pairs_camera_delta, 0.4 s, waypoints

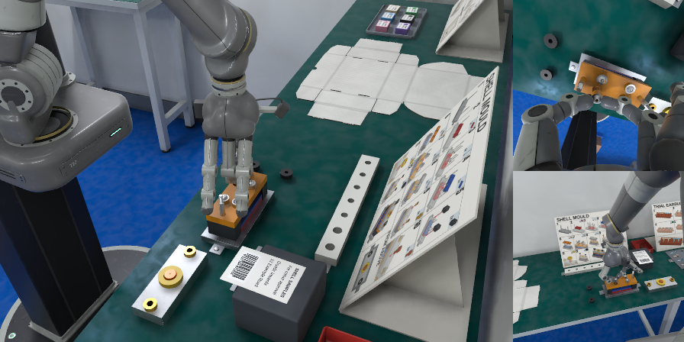R -39 0 940, 4 79 61, -13 60 -79, 11, tips 0 -20 158, 30 120 160, 0 14 160, -30 120 161. Camera 670, -5 -79 -61

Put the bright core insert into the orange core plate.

position x=+1 y=+13 z=+10 rotation rx=-0.3 ry=-0.4 rz=-0.3 grip=-2 thumb thumb_x=+0 thumb_y=+1 thumb_z=-1 index index_x=+0 index_y=+0 index_z=+0 middle middle_x=+0 middle_y=-2 middle_z=-1 ring ring_x=+0 ring_y=+2 ring_z=-2
